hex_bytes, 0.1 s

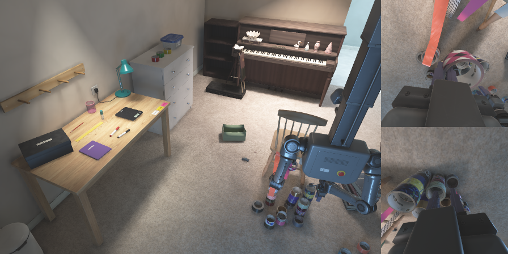R 1066 1762 1395, 0 100 0, -17 0 -99, 29. L 843 1587 1623, 3 98 18, 98 1 -19, 11. Base. Camera 2077, 0 59 81, 100 0 0

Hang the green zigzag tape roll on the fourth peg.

7767E98558078008E6AFD88F74673483C8657C3FFF800800800
